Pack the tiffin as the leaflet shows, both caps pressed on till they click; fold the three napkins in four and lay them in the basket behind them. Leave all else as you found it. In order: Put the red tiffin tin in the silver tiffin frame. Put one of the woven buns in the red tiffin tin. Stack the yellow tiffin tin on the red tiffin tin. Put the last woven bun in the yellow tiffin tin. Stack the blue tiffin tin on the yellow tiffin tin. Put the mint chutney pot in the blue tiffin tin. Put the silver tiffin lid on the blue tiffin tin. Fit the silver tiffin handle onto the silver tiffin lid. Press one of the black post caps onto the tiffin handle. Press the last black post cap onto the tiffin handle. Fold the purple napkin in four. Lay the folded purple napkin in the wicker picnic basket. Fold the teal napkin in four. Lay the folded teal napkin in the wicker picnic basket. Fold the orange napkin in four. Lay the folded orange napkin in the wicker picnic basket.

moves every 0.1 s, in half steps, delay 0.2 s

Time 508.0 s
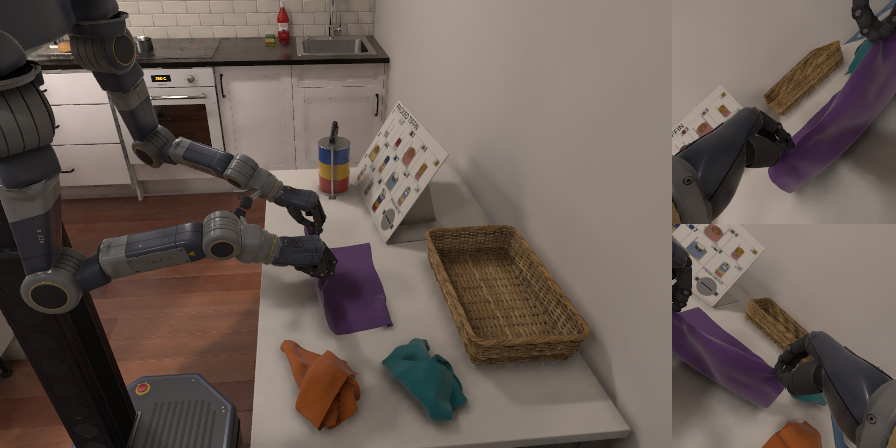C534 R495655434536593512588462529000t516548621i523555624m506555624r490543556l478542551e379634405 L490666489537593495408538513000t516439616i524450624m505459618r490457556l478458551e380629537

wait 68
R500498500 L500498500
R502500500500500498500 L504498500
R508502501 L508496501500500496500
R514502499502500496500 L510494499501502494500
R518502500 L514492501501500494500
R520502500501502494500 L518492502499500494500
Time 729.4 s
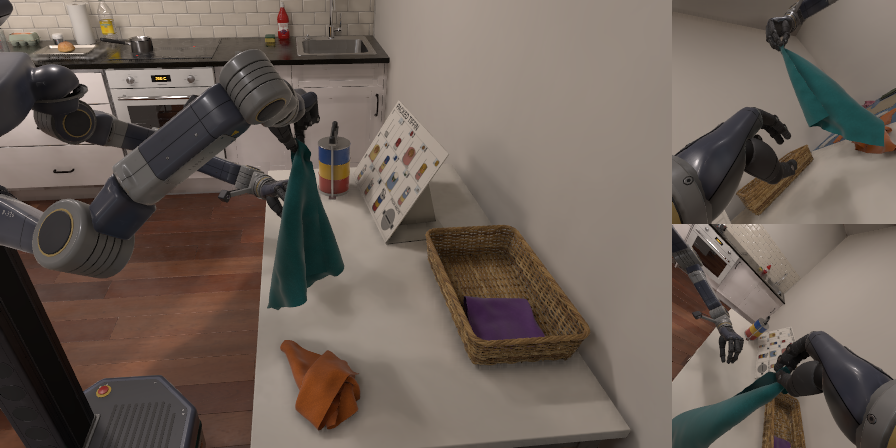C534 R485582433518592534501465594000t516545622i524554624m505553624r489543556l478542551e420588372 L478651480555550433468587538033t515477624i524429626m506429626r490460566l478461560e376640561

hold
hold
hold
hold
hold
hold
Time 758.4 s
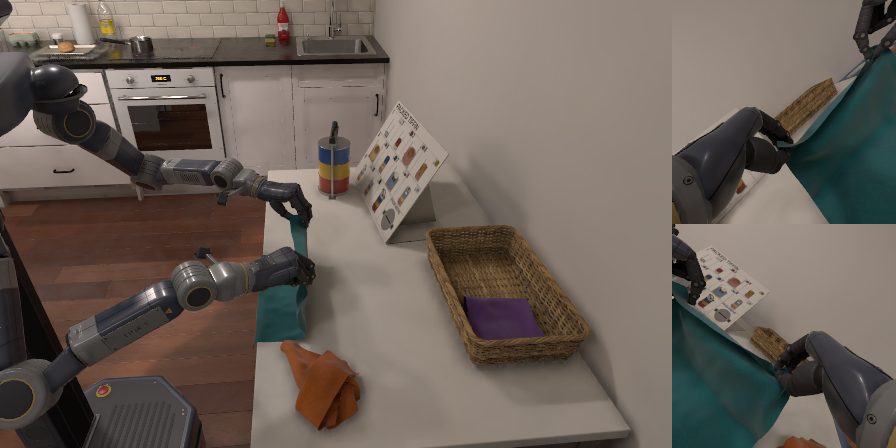C534 R486657432554578532567437539000t517545622i524554624m505552624r489543556l478542551e379657363 L481663495558578479426562527000t516456622i523444625m506447624r490457556l478458551e365656550

R474518498500500496500 L478516500498500498500
R472516497 L476516498498500498500
R470516497502500498500 L476514498498500496500
R468516497502500498500 L474512500
R468514497 L472510499500500498500
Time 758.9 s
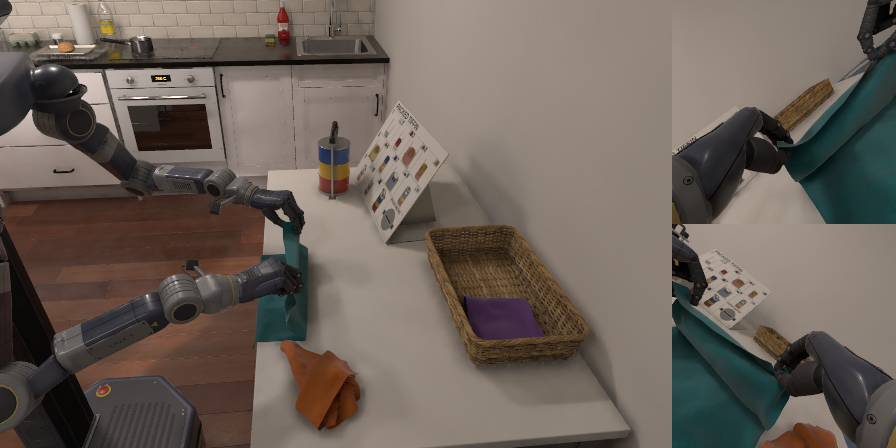C534 R479663431556576532566435538000t517545622i524554624m505552624r489543556l478542551e370661365 L476668494560577478428564526000t516456622i523444625m506447624r490457556l478458551e358660548

R472510499500500498500 L474508500500500498500
R478508500 L480508498
R484504501 L486504499
R490502499 L490502501500500500500
hold
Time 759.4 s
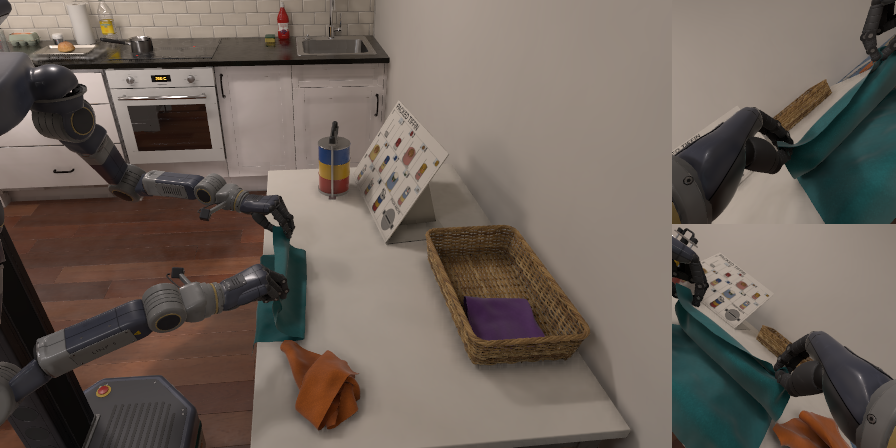C534 R472666431558575533565433537000t517545622i524554624m505552624r489543556l478542551e360664366 L470671494562575478430566526000t516456622i523444625m506447624r490457556l478458551e350663546

hold
R498498500
hold
L498498500
R494498499502500498500 L496498500500500498500
R492498499 L492498499
R488500497500500498500 L488498499498500498500
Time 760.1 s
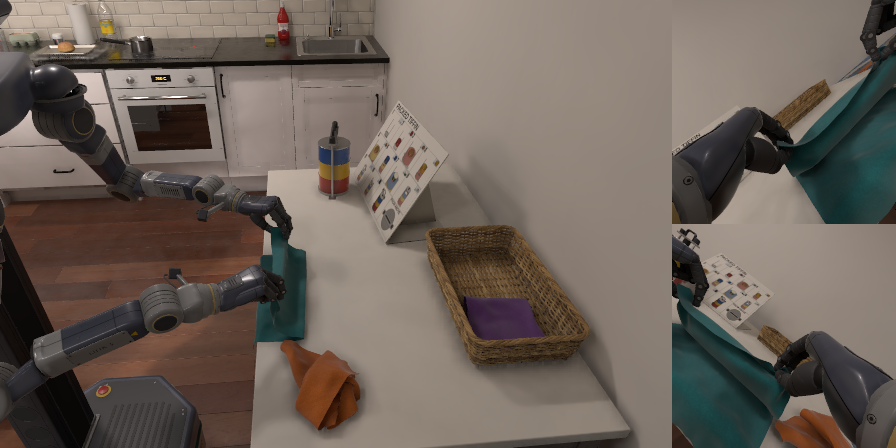C534 R471667431558575533565434537000t517545622i524554624m505552624r489543556l478542551e359664366 L469672494562575477430566526000t516456622i523444625m506447624r490457556l478458551e349663545

R484500499500500496500 L484498499498500496500
R480500498503500494500 L480498498499500494500
R476500498505500494500 L478500498497500494500
R476504498503500494500 L478502498497500494500
R478506498502500496500 L480504498499500494500
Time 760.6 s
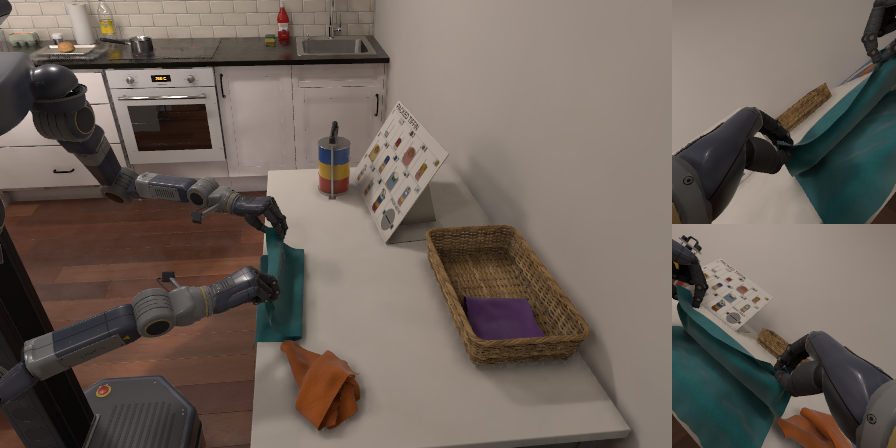C534 R467667431560572535562430536000t517545622i524554624m505552624r489543556l478542551e355664365 L465671493565572476432569525000t516456622i523444625m506447624r490457556l478458551e345664545

R480510498502500496500 L482508498499500494500
R480514498503500494500 L482510498
R480516498503500494500m500494497 L482512500498502496500
R480518498502500496500 L482514498499502494500
R480520498502500496500 L484516501498500496500
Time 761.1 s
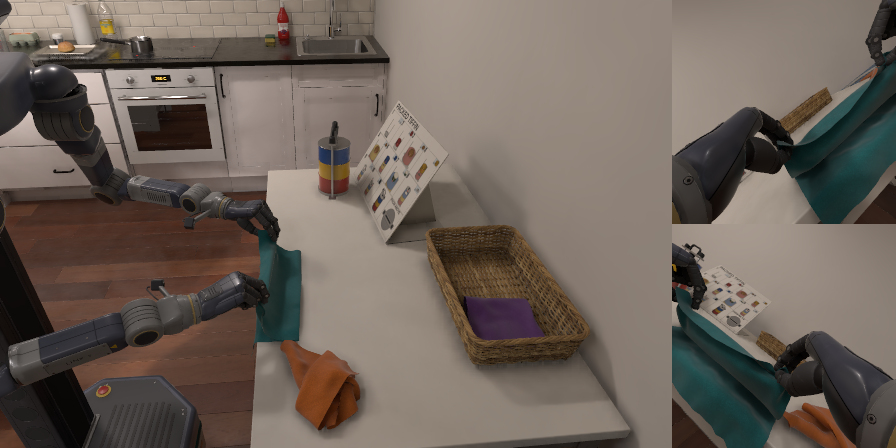C534 R462669430564568536559426534000t517545622i524554624m505552624r489543556l478542551e349662362 L461673493569568475436573523000t516456622i523444625m506447623r490457556l478458551e339664544

R482520498502500496500 L486516499498500496500
R482522498502500496500 L486518499499500494500
R482522498502500496500 L486518499499500494500
R484522499503498494500 L486516499498500496500
R484522497503498494500 L486516499498500496500
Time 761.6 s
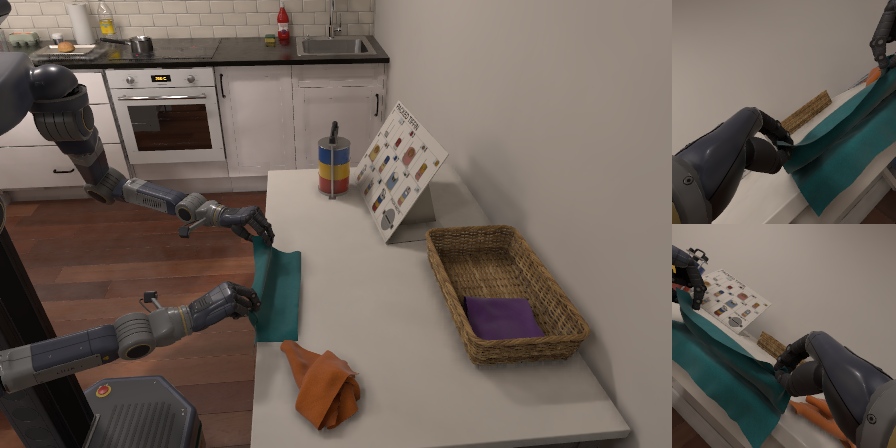C534 R457675430566564538556424532000t517545622i524554624m506552624r489543556l478542551e346659358 L457678493572564474440577522000t516456622i523444625m506447623r490457556l478458551e334663544

R484520499504500496500 L488516499496500496500
R484518499504500496500 L488516501497500494500
R486520499503500494500 L488516501499500494500
R486522499503500494500 L488516499499500494500
R488522499503500494500 L490516499499500494500
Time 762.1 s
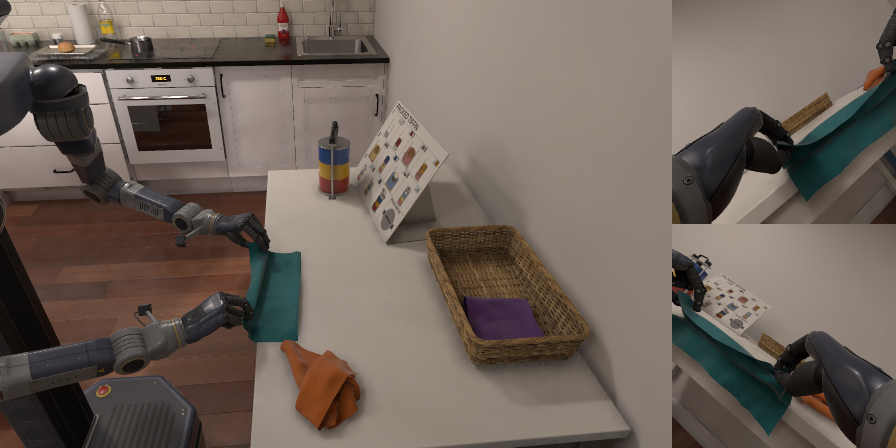C534 R454681430569560540552420530000t517545622i524554624m506552624r489543556l478542551e345656354 L454682493575560472444580520000t516456622i523444625m506447623r490457556l478458551e331663544

R488520499503500494500 L492516501499500494500
R490516499503500494500 L492512499498500496500
R492514499502500496500e509498495 L494510499498500496500
R494510499502500498500e513496493 L496506502
R496506500e511496493 L496504500
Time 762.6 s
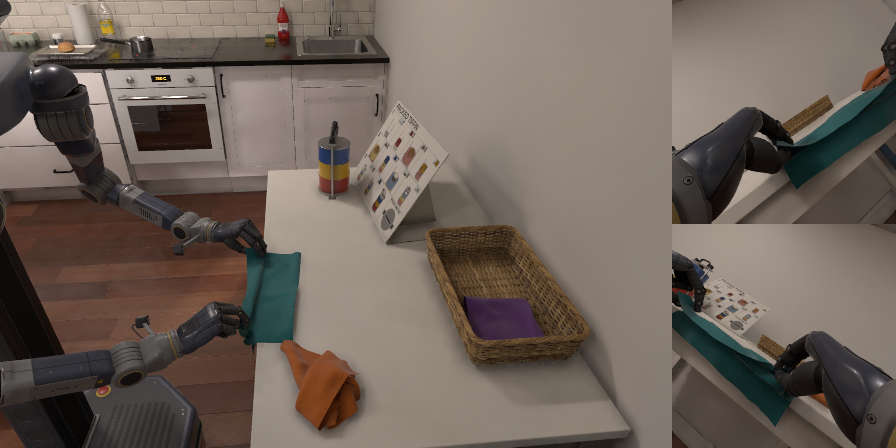C534 R451686429572555542548416527000t517544622i524554624m506552624r489543556l478542551e346655353 L452686492578555472448583519000t516456622i523444625m506447623r490457556l478458551e330663543

Re506498497 Le505496509
hold
R498498502500500498500
hold
hold
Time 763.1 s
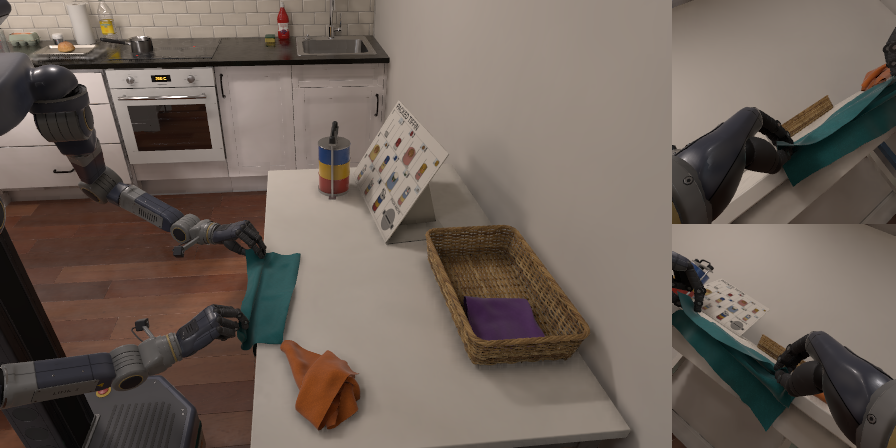C534 R451687429573554542547416527000t517544622i524554624m506552624r489543556l478542551e348654352 L452687492579555471449584519000t516456622i523444625m506447624r490457556l478458551e331663544

hold
hold
hold
hold
R500496500 L500498500
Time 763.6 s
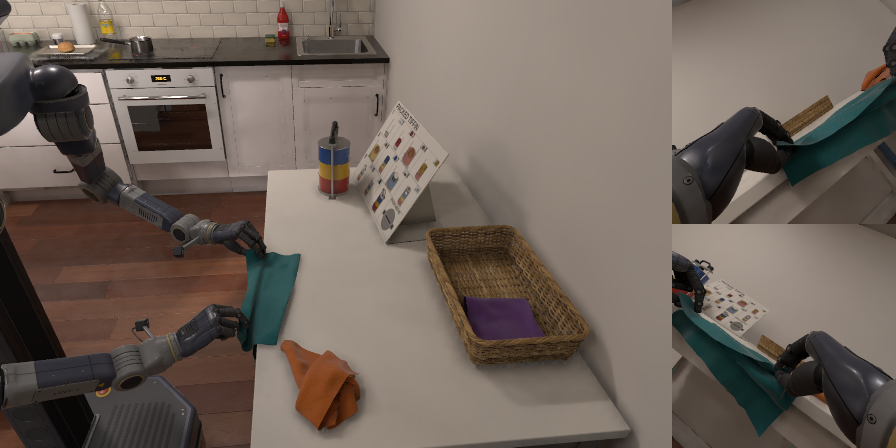C534 R451687430573554542547416527000t517544622i524554624m506552624r489543556l478542551e348654352 L452687492579555471449584519000t516456622i523444625m506447624r490457556l478458551e331663544

R504492500500500502500 L502496500
R508486501498500504500 L506490501500500502500
R512480501 L510486501
R516474501498500504500 L514480503502500504500
R520470502495500506500 L516476501501500506500
R522466502495500506500 L516474501501500506500
